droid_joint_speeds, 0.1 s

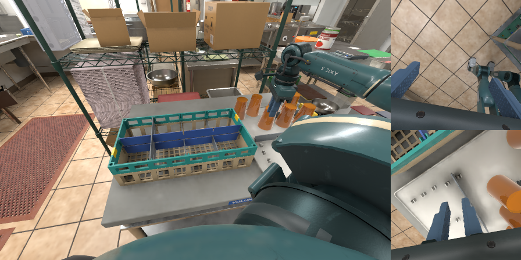R joints 91 107 -85 98 -89 95 -50, 275 -593 177, 1 1 -100, 67 -74 0, 20. L joints 114 83 -96 106 -82 106 -155, 375 433 257, 0 0 -100, 0 -100 0, 110. Torso joints 430. Base. Head -40 42. Camera 94 -53 515, 57 -48 -67, -64 -77 0

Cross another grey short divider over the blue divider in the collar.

[-0.04, 0.09, -0.11, -0.61, -0.08, -0.10, -1.43, 0.82, 0.02, -0.02, 0.01, -0.02, 0.01, 0.03, 0.00, 0.00, -0.012, 0.000, 0.000, 0.00, 0.00, 0.00]
